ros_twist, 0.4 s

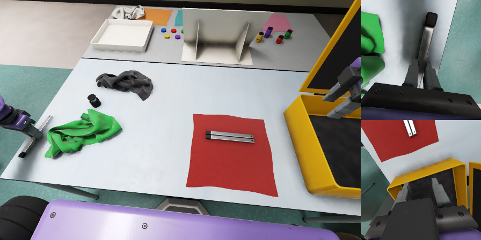R 432 -389 262, 0 -1 -100, 99 -16 0, 50. L 370 643 17, 0 1 -100, 8 100 1, 17. Base. Head 6 57. Camera 119 7 614, 54 5 -84, 10 -100 0

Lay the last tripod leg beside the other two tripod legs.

right_twist: {linear: {x: 0.000, y: 0.000, z: 0.000}, angular: {x: 0.00, y: 0.00, z: 0.00}}
right_gripper: {position: 0.050}
left_twist: {linear: {x: 0.001, y: -0.003, z: 0.089}, angular: {x: 0.00, y: 0.00, z: -0.01}}
left_gripper: {position: 0.000}
cmd_vel: {linear: {x: 0.000, y: 0.000}, angular: {z: 0.000}}
head: {pan: 0.00, tilt: 0.00}
